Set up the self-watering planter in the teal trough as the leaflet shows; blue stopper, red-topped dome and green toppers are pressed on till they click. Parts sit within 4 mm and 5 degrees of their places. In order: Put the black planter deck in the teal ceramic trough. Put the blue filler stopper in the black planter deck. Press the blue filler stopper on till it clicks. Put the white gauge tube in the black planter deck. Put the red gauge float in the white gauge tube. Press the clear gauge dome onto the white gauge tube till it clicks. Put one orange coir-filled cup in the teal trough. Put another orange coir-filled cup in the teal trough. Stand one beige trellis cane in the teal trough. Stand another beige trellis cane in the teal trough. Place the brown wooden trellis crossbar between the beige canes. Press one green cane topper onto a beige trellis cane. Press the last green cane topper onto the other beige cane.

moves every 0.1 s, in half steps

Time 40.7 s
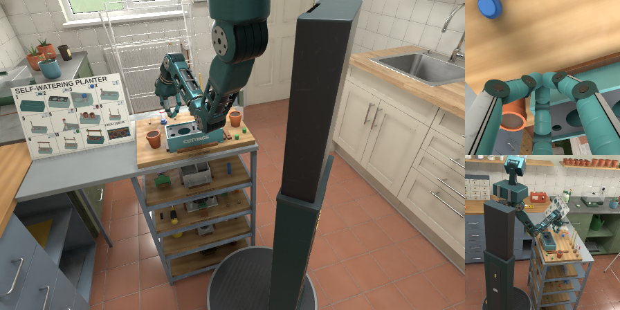C537 R429633507500600500584500445000t500492653i506504654m493504653e476608451

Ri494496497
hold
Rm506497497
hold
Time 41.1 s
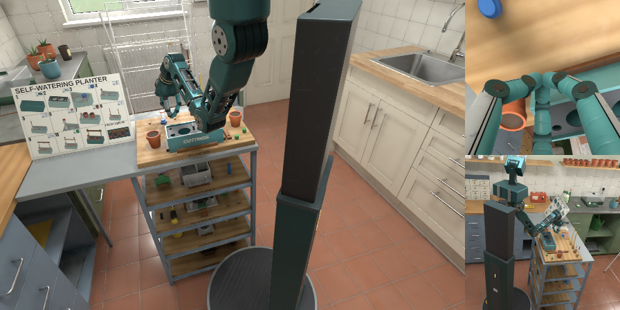C537 R429633507500600500584500445000t500492653i506504654m493504653e476608451

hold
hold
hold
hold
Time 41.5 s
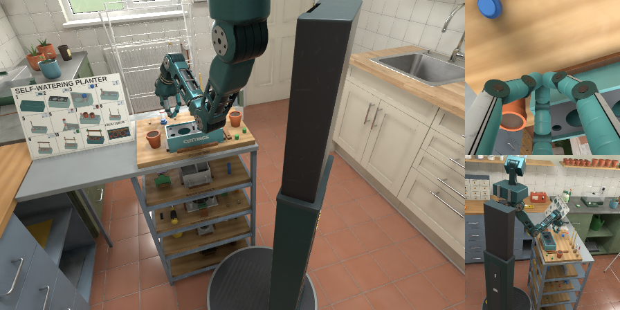C537 R429633507500600500584500445000t500492653i506504654m493504653e476608451

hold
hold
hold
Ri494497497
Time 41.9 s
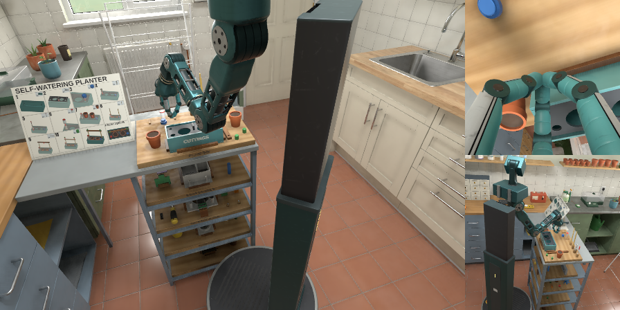C537 R429633507500600500584500445000t500492653i506504654m493504653e476608451

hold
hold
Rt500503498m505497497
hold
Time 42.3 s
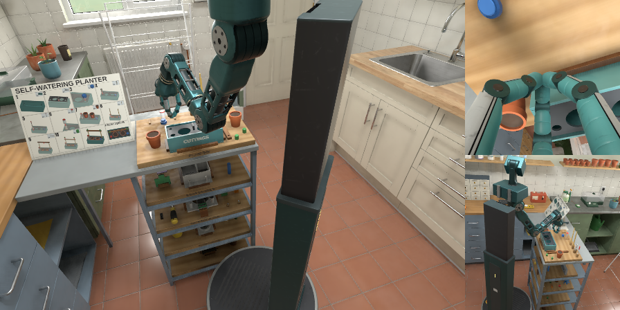C537 R429633507500600500584500445000t500492653i506504654m493504653e476608451

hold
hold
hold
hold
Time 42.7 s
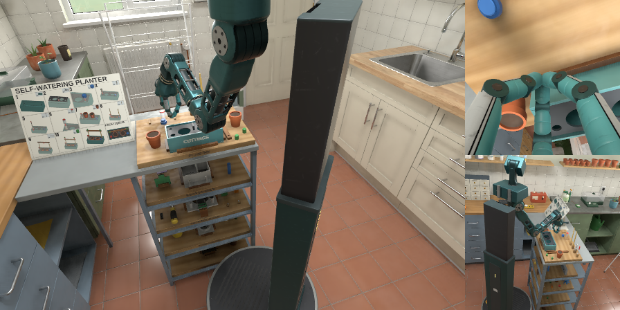C537 R429633507500600500584500445000t500492653i506504654m493504653e476608451

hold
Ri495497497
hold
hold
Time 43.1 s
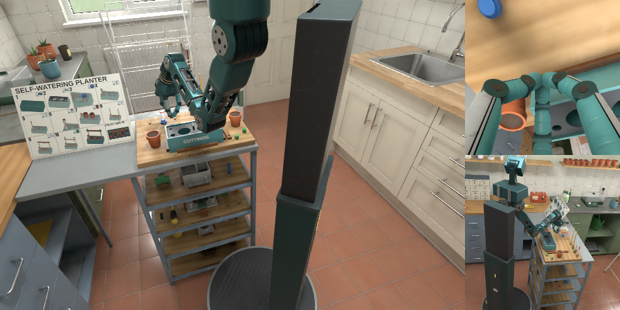C537 R429633507500600500584500445000t500492653i506504654m493504653e476608451

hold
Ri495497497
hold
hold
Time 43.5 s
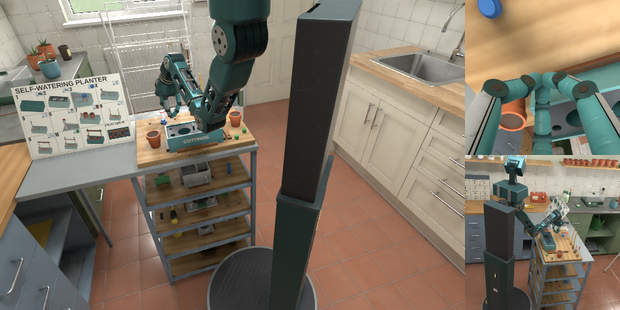C537 R429633507500600500584500445000t500492653i506504653m493504653e476608451

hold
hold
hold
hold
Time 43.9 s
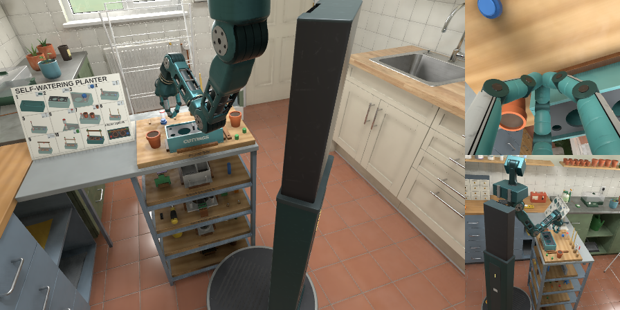C537 R429633507500600500584500445000t500492653i506504653m493504653e476608451

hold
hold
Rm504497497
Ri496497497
